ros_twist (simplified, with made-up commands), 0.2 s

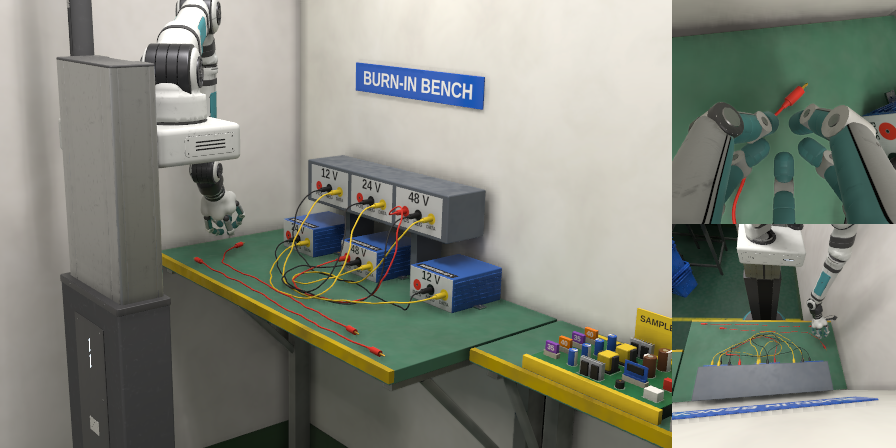R 433 398 85, 49 41 -77, 43 -88 -20, 26, tips 0 -21 147, 20 -6 147, 12 17 147, -13 17 147, -20 -7 147. Base. Camera -895 -1759 752, 60 76 -25, 78 -62 1

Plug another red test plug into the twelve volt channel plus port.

twist: {linear: {x: -0.003, y: 0.000, z: 0.001}, angular: {x: -0.01, y: 0.00, z: 0.03}}
gripper: {position: 0.026}
thumb: {thumb_x: 0.000, thumb_y: 0.000, thumb_z: 0.000}
index: {index_x: 0.000, index_y: 0.000, index_z: 0.000}
middle: {middle_x: 0.000, middle_y: 0.000, middle_z: 0.000}
ring: {ring_x: 0.000, ring_y: 0.000, ring_z: 0.000}
little: {little_x: 0.000, little_y: 0.000, little_z: 0.000}
cmd_vel: {linear: {x: 0.000, y: 0.000}, angular: {z: 0.00}}
